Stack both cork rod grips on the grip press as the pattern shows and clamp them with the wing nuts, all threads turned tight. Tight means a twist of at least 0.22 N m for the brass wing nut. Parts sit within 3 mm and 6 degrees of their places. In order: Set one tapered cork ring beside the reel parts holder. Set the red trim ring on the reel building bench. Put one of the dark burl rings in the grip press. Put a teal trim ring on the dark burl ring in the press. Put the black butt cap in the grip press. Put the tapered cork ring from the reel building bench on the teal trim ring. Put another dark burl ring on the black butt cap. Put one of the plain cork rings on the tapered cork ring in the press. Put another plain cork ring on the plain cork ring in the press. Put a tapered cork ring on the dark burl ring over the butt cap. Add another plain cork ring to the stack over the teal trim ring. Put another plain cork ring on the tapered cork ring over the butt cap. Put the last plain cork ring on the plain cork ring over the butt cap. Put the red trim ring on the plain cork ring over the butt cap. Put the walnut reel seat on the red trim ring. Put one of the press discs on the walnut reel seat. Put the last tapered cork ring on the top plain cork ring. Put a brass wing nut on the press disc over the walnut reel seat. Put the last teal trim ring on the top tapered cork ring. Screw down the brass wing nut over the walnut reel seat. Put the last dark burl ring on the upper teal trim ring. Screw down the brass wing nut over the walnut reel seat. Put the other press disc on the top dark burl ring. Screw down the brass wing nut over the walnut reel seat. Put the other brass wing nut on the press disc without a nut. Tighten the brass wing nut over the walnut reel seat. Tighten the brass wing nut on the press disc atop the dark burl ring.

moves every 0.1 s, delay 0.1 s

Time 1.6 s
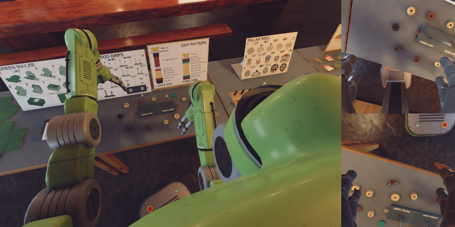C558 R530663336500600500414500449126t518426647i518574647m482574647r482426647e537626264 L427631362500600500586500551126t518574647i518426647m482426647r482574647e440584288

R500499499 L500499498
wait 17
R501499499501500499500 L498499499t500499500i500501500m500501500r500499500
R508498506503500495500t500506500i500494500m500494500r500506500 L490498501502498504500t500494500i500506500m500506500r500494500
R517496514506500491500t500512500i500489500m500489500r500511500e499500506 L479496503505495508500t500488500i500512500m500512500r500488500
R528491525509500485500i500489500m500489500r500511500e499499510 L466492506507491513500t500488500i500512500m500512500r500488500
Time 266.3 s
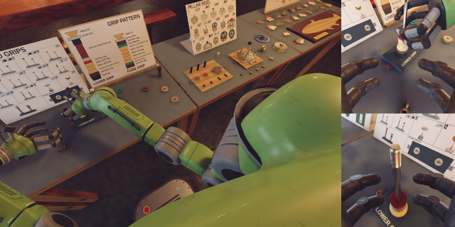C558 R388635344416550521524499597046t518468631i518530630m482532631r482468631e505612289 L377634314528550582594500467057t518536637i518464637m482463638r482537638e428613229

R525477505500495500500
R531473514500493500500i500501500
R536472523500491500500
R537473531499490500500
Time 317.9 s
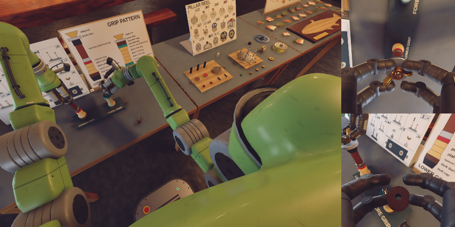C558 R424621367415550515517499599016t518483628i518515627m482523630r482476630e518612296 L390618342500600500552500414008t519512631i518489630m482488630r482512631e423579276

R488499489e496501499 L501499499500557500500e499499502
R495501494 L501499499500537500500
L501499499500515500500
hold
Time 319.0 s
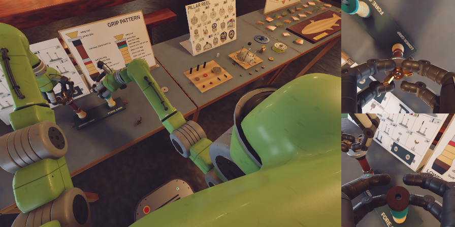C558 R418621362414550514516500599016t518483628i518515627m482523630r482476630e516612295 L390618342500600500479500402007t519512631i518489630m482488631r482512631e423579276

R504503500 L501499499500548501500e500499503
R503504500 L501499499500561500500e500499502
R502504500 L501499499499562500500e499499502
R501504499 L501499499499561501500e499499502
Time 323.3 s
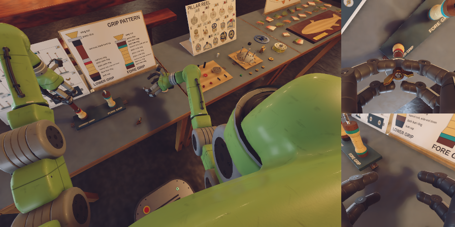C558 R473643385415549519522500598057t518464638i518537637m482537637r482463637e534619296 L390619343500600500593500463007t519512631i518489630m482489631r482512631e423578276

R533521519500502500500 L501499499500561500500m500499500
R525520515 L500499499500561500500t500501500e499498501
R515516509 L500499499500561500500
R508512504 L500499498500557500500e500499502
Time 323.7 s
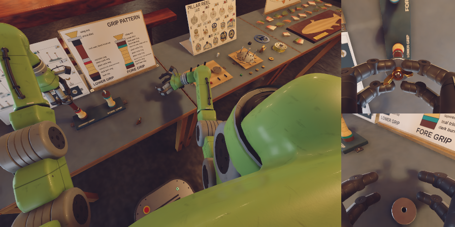C558 R486651393415549520524500597057t518464638i518537637m482537637r482463637e538619303 L390618342500600500532500405007t519512631i518489630m482488630r482512631e423579276

R502506500 L500500498499537500500
L500499499500515500500
L501499499
R500499499
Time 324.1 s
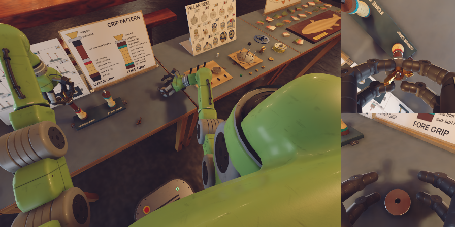C558 R488655395415549521524500597057t518464638i518537637m482537637r482463637e539620304 L390619343500600500478500402008t519512631i518489630m482488630r482512631e423579276

Lt500499500
R500500499t500502497i500497496m500497496r500503496 L500499498500504500500
R500506498t500508493i500492493m500492493r500508493 L500499498500524501500e500499502
R500511498t500511494i500488494m500488494r500512494 L500499499500546501500m500499501e500498501
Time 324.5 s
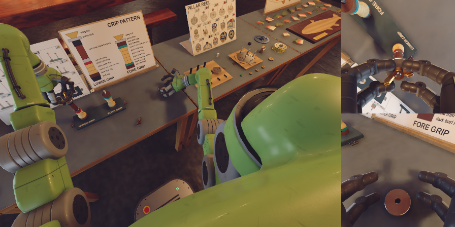C558 R488656395416549521524500597056t518464637i518536637m482536637r482464636e539620304 L390619343500600500477500403007t519512631i518489630m482488630r482512631e423580276

R500510498t500509496i500489497m500489497r500511497 L501499499500559500500t500501500
Ri500494499m500494499r500506499 L501499499499561500500e499501503
R499503498t500502500i500495500m500500499r500500499 L500500498499561500500e499501502
Rt500502500i500495500m500500499r500500499 L500500499500561500500e500500502
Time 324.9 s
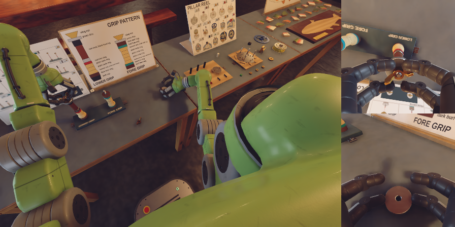C558 R488658395416549521524500597033t518475631i518524631m482528631r482473631e539621304 L390618343500600500418500443008t519512631i518489630m482488631r482512631e423580277

Rt500503500i500498500m500499500r500501500 L500500499500561500500e500500501
Rt500505499i500498498m500495499r500504499 L500498499500556500500e500496500
Rt500506498i500496497m500492498r500508498 L501489499500530500500
Rt500506498i500494497m500490497r500510497 L500481499500498501500t500499500
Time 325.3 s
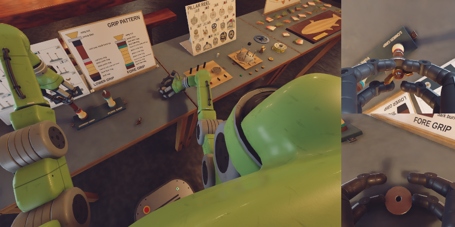C558 R488659395416549521524500597027t518478631i518521631m482528630r482472630e539621305 L390619343500600500403500524008t519512631i518489630m482488631r482512631e423579277

Ri500495498 L500484499500469501500m500500499
L500493499500452500500e500491501
L501499499501443500500e499500502
R500502498 L500499499501442500500e499501502
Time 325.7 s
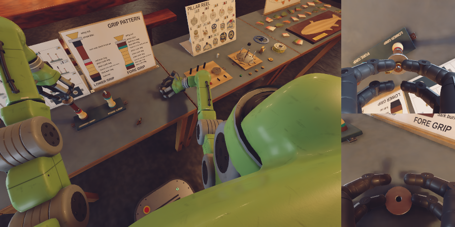C558 R488659395416549521524500597015t518484629i518515628m482527630r482473630e538621305 L390614343500600500401500484007t519512631i518489630m482488630r482512631e423574276

R500498498 L500499499501442500500e499499501
R499493497e500499501 L500499499500442499500t500501500e499497501
R494484495e499501500 L501499499500442499500e499499501
R488476493e498502498 L500499498500443500500e499500501
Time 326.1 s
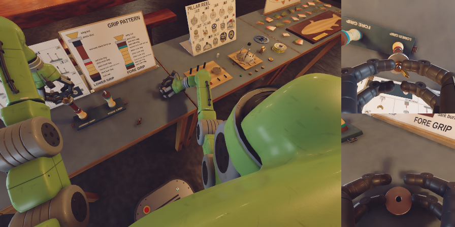C558 R488658394416549521524500597015t518484629i518515627m482527630r482473630e538621303 L390614343500600500445500416007t519512631i518489630m482488630r482512631e423574276

R477469489500499500500e497500498 L500499498501442500500e500501501
R468466484e495499499 L500499498501442500500e500500501
R460465480501498500500e494499496 L500500498500442500500e499500501
R457466479 L500500498500442500500e499501502
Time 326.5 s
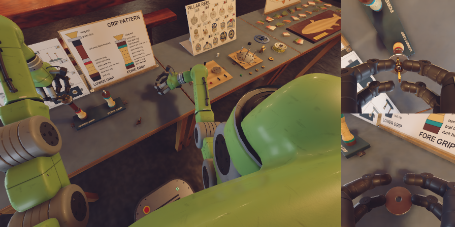C558 R479646391416550520523500597015t518484629i518515627m482527630r482473630e536621301 L390613343500600500513500401008t519512631i518489630m482488630r482512631e423573276

R455469478500498500500e492498494 L500500498501442500500e499501501
R454471478500498501500 L500499498501442500500e499501500
R453474477500497501500 L500499498501442500500e499501501
R452474477e492496499 L500500499500445500500e499501501
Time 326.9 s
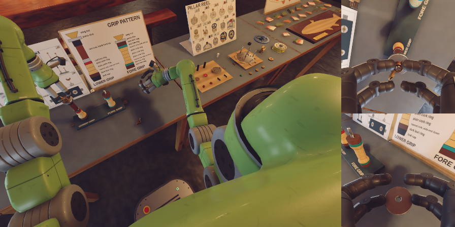C558 R461634382415550518521500598015t518484629i518515627m482527630r482473630e531620297 L390613343500600500581500442008t519512631i518489630m482487630r482512631e423573276

R451477476500498500500 L500510499500462500500
R450479476500498500500 L500519499500486500500
R449481476500497500500 L501515499500519500500
R450486476 L501506498500545500500
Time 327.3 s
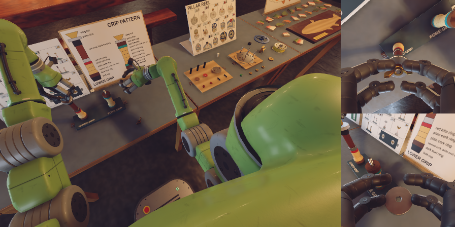C558 R441625373415550516518500598015t518484629i518515627m482527630r482473630e524618296 L390617343500600500600500491008t519512631i518489630m482488630r482512631e423575276

R457491479 L501499498500559500500
R465495482500499501500 L501499498500562500500e499504502
R475498487 L501500499500561500500e499500501
R484500491 L501499499500557500500m500501501
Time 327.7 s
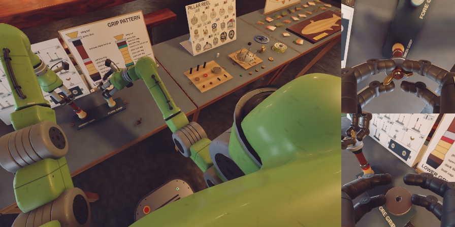C558 R423621365414550514516500599015t518484629i518515627m482527630r482473630e518616296 L390619342500600500568500427008t519512631i518489630m482488630r482512631e423580276

R493501495 L501499499500537500500t500499500
R498500498501500500500e498501501 L501499499500515500500e499498501
R501499500
hold
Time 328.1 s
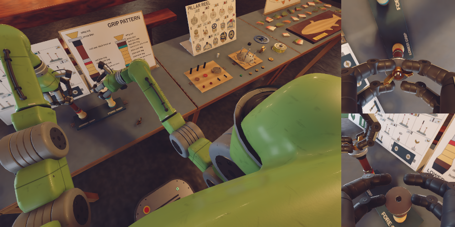C558 R418622362414550514516500599015t518484629i518515627m482527630r482473630e516616295 L390619343500600500521500402007t519512631i518489630m482488631r482512631e423580276

L501500499500500500500
hold
R501500499 L501499499500513500500
R500502499 L501499499500536500500e499501503
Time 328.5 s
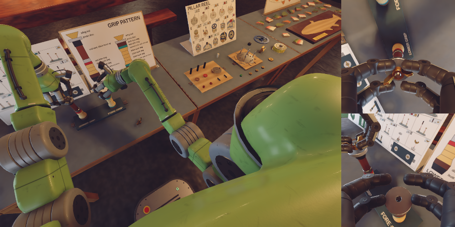C558 R418621362414550514516500599015t518484629i518515627m482527630r482473630e516616295 L390619343500600500520500402007t519512631i518489630m482488631r482512631e423580276

R500504499 L501499499500554500500m500500499e499500501
R500504499 L501499499500560500500e499499501
R501504499 L501499499500561500500t499500500m500499499e500498501
R501505499 L501499499500561501500m500499500e500498501
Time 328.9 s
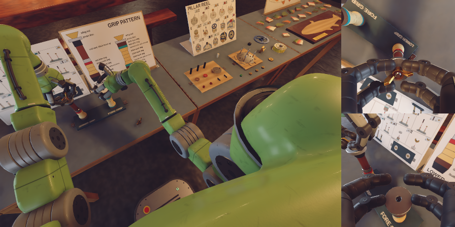C558 R418623362414550514516500599015t518484629i518515627m482527630r482473630e516617295 L390619343500600500449500414007t519512631i518489630m482489630r482512631e423580276

R501506499 L501499499500561501500
R501508499 L501499499499561501500e499501503
R501509500 L500499499499561500500e499499503
R501510500 L501499499500561500500e499498502
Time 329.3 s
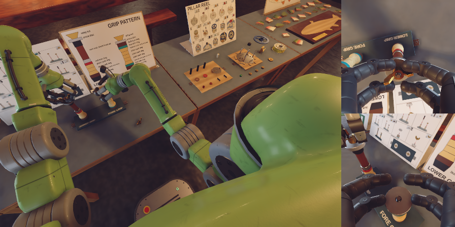C558 R418627362414550514516499599015t518484629i518515627m482527630r482473630e516618295 L390620343500600500401500483007t518512631i518489630m482488630r482512631e423581276

R501508499 L501499499500548500500
L501499499500525500500
L501499499500508500500
Lt501500499
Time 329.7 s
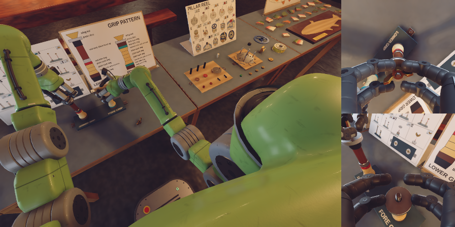C558 R418629362414550514516500599015t518484629i518515627m482527630r482473630e517619294 L390619343500600500407500537007t518512631i518489630m482488630r482512631e423580276

hold
Rt500498501i500502501m500492498r500508498 L501494499500495501500
R500501499t500491503i500509504m500498501r500501501 L501484499500488501500
R501500499t500484505i500517507m500506504r500494504 L501481499500474500500
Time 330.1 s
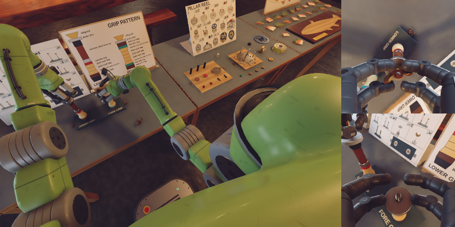C558 R418629362414550514516500599017t518483629i518516628m482527630r482473630e517619294 L390618343500600500406500533007t519512630i518489630m482488630r482512631e423580276

Rt500483506i500518507m500508505r500492505 L501488498500458500500t500500501
R504497499500499499500m500509504r500491504 L500496498500447500500e499492500
R508497498500497498500m500505502r500495502 L500499499501443500500e499500502
R516497495499493494500t500499499m500502500e501497503 L500500499501442500500e499502502
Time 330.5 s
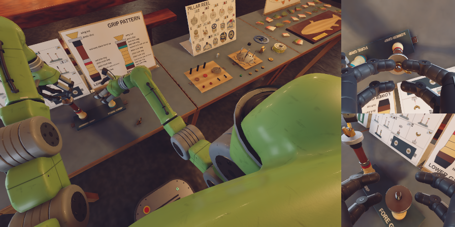C558 R419629362415550513515499599052t518465635i518534635m482535635r482465635e517619294 L390614343500600500404499473007t519512631i518489630m482488630r482512631e423573276

R524499490499487490500e500496506 L501499499500442500500e499499501
R530502484500479484500e499495509 L501499499500442500500e499499502
R534508478502470477500t500499501e496492513 L501499499501442500500e499500501
R535513475504465472500e492490516 L501500499501442500500e499502501
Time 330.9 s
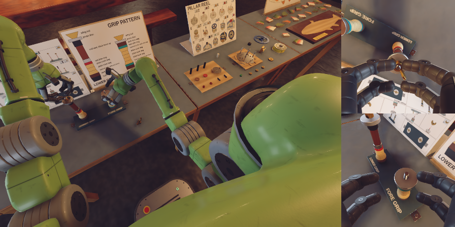C558 R429629357423563496494498600054t518465634i518535636m482536635r482464636e517617297 L390614343499600500454499411007t519512631i518489630m482488630r482512631e423573276

R533516475508462470500 L500500499501442499500
R531519474511461470500 L500499499501442499500e499500502
R531522473515462473500e488482502 L500498498500442500500e499502502
R532526473518463476500 L501499497500442500500e499503502
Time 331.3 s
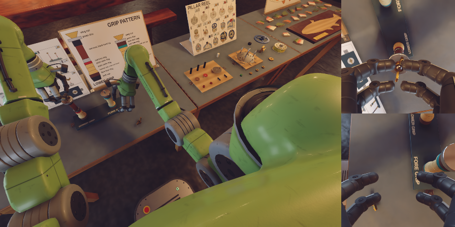C558 R444638346461589476445498583055t518464636i518535636m482536635r482464636e512610303 L390614343500600500533500406007t519512631i518489630m482488630r482512631e423573275

R534531478520465479500 L502500498500442500500e499501501
R531531484519469483500 L501499499501442500500e499500501
R525531488516475488500e503512486 L501499499500442500500e499501501
R516525492511483492500 L500504499500453500500
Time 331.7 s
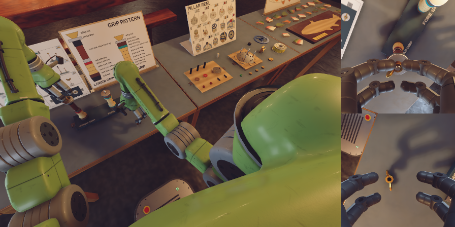C558 R458651339495600493411499546055t518464636i518535636m482536635r482464636e513615291 L390613343500600500595500469007t519512631i518489630m482488630r482512631e423573276

R509519496507490496500 L501515499500473500500
R505512498504495498500 L501519498500490500500
R502505499 L501510499
hold
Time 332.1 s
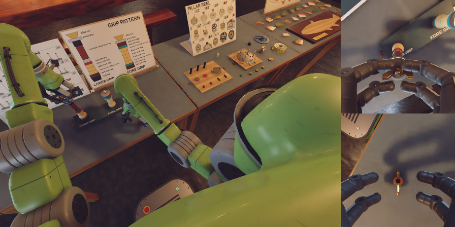C558 R461657338499600500407499537055t518464636i518535636m482536635r482464636e514619288 L390619342500600500600500494007t519512631i518489630m482488630r482512631e423576276

hold
L501499499
R501504500t500505495i500496495m500495495r500505495 L501500499500513501500
R500513501500501500500 L500500499500536500500
R500516501i500496496m500495496r500505496e501506499 L501500499500554500500
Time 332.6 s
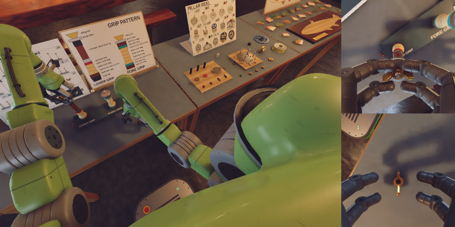C558 R461658338500600500407500537053t518465635i518534635m482535634r482465635e514620288 L390619343500600500599500488007t519512631i518489630m482488630r482512631e423577276

R500510500i500496499m500496499r500504499 L501499499500560500500
Ri500495500m500495500r500505500 L501499499500561500500e499505503
R501500499t500501500i500495500m500495500r500505500 L501499499500560500500e499500503
Rt500502500i500495500m500495500r500505500 L501499499500561500500e499499502
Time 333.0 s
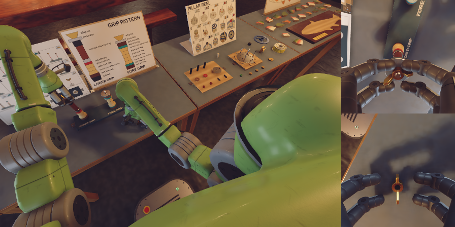C558 R461662338500600500408500538044t518469631i518529631m482529631r482471631e515622288 L390620343500600500560500420007t519512631i518489630m482488630r482512631e423580276

Rt500503500i500495500m500495500r500505500 L501499499500561500500e500499502
Rt500506500i500495500m500495500r500505500 L501499499500561500500e500498502
Ri500495500m500495500r500505500 L501499499500561501500e500498502
Rt500505500i500495500m500495500r500505500 L501499499499561501500e500499502
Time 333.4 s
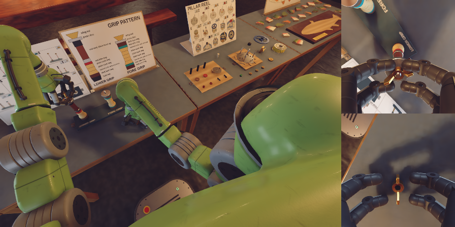C558 R461663338500600500408500538033t518474631i518522631m482522631r482478631e515622288 L390620343500600500469500405007t519512631i518489630m482488630r482512631e423580276

Rt500504500i500495500m500495500r500505500 L501499499499561500500e499500503
Rt500504500i500495500m500495500r500505500 L501499499500561500500m500500501e499500501
Rt500504500i500495500m500495500r500505500 L501499499500562500500t500501499e499500501
Rt500504500i500495500m500495500r500505500 L501499498500561500500e500500502
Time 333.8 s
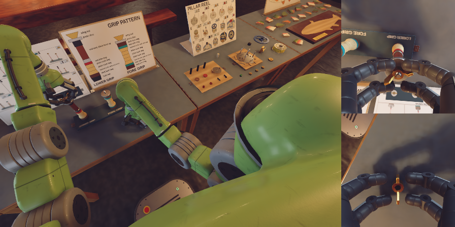C558 R461663338500600500408500538023t518478631i518517631m482517631r482483631e515622288 L390620343500600500412500452007t519512631i518489630m482488630r482512631e423580276

Rt500505500i500495500m500495500r500505500 L501499499500561500500e499500502
Rt500505500i500495500m500495500r500505500 L500493499500544501500
Rt500505500i500495500m500495500r500505500 L500484499500514501500t499500500
Rt500505500i500495500m500495500r500505500 L501481499500482500500
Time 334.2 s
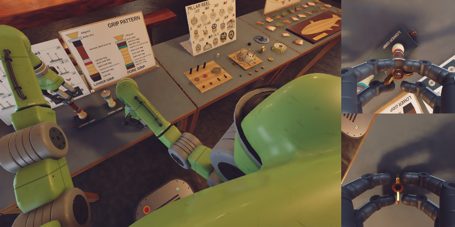C558 R461663338500600500408500538012t518484631i518512631m482512631r482488631e515622288 L390619343500600500404500529008t519513630i518489630m482488631r482512631e423580276

Rt500505500i500495500m500495500r500506500 L501488499500459500500
Rt500505500i500495500m500499500r500501500 L501496498500446500500m500500499e500491500
Rt500505500m500500499r500500499 L501499499500442500500t501499500e500499501
R500498499500499500500t500501499i500497498m500496498r500504497 L501500499501442500500e499502501
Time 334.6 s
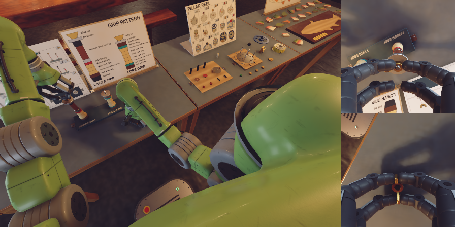C558 R461662338500600500408500538002t518489631i518507631m482509632r482492632e515622288 L390614343500600500401500484008t518513630i518489630m482488631r482512631e423573276

R500496500500498500500t500503497i500493495m500492496r500509495 L501499499501442500500e499501501
R498490503500492500500t500505495i500489492m500488494r500513493 L501499499500442500500e499500501
R495484507500484500500t500506495m500489493 L501499499500442500500t500500501e499499502
R491478512500473500500e493494508 L501500499500442500500e499499501
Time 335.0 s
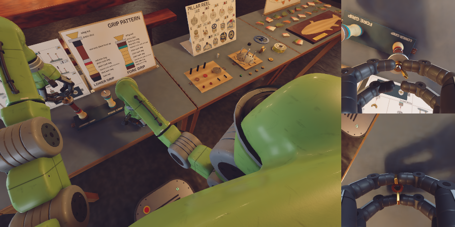C558 R460661339500600500406500534000t518490630i518506631m482508631r482492631e514621288 L390614343500600500445500417007t519512630i518489630m482488630r482512631e423574276

R487477516501463500500t500505497 L501500499501442500500e499501501
R484476519501455500500m500489494 L500499499501442500500e499501501
R483477520500450499500 L500498499501442500500
R484479519500448500500 L501499498500442500500
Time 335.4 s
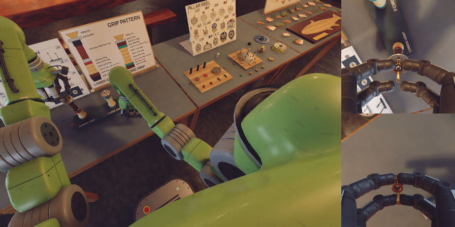C558 R455651345499600500401499486000t518490630i518506630m482508631r482492631e508616295 L390613343499600500523500403007t519512631i518489630m482488630r482512631e423573276

R485480517501448500500 L501499498500442500500
R486481515501448500500 L501499498501442500500
R486481513501448500500 L501499499501442500500
R485481512500448500500 L501505499501454500500
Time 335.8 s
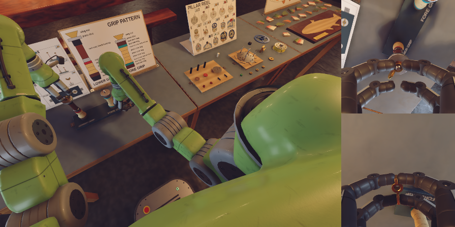C558 R448643353500600500437500423000t518490630i518506630m482508631r482492631e500608302 L390613342500600500587500451007t519512631i518489630m482488630r482512631e424568275

R485480511501447501500 L501515499500473500500
R484478510501447501500 L501518499500503500500
R484477507501447500500 L501510499500534500500
R485477504501451500500 L501502499500554500500
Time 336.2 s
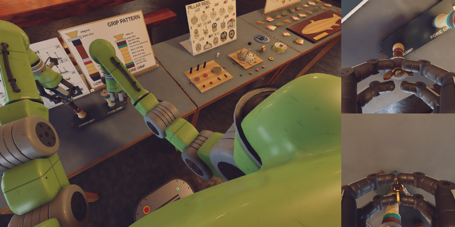C558 R442635358500600500506500400000t518490630i518506630m482508631r482492631e494601308 L390618342500600500599500488007t519512631i518489630m482488630r482512631e424571274

R487480500501459501500 L501499498500560500500
R490485498500469501500 L501499499500561500500
R493489497500479500500 L501499499500561500500
R496493498500488500500 L501499499500548500500
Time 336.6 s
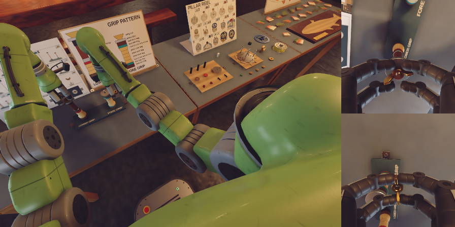C558 R436628359500600500561500421000t518490630i518506630m482508631r482492631e490593310 L390618342500600500560500420007t519512631i518489630m482488630r482512631e424576275

L501500499500525500500
hold
Lt500500499m500500501
hold
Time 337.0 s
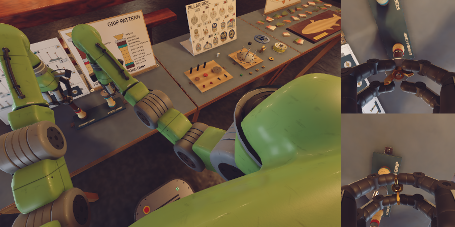C558 R435626359500600500569500428000t518490630i518506630m482508631r482492631e489592310 L390619343500600500521500402007t519512631i518489630m482488630r482512631e423578276

hold
hold
Lt499501500
R502499498
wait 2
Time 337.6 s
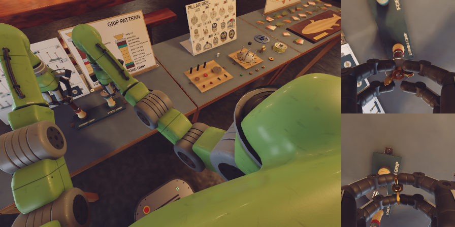C558 R435626358500600500569500427000t518490630i518506630m482508631r482492631e489592310 L390619343500600500521500402008t518513630i518489630m482488631r482512631e423578276

hold
L501499498500524500500
L501499498499548500500t500499500
L501499498499561501500t500499501m500499499e499503504
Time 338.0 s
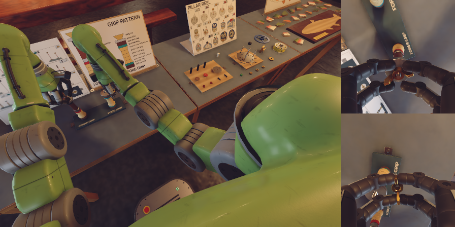C558 R435626358500600500569500427000t518490630i518506630m482508631r482492631e489592310 L390619342500600500500500400008t518513630i518489630m482488631r482512631e423579276

L501498499500561501500e499500503
R501499499 L501499499500561500500t501500501e499499502
L501499499500561500500e498499503
L501499499500561500500e499500503
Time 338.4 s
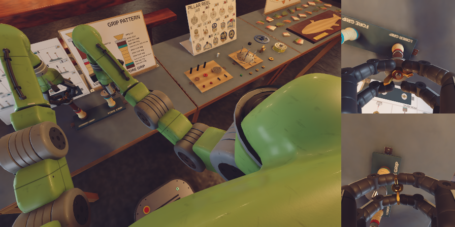C558 R435627358500600500569500427000t518490630i518506630m482508631r482492631e489592310 L390619342500600500424500434007t518512631i518489630m482487630r482512631e423580276

L501499499500562500500e499499502
L501499499500561500500e499499503
L501499499500557501500m500500501e499500503
L501499499500538501500t500500499
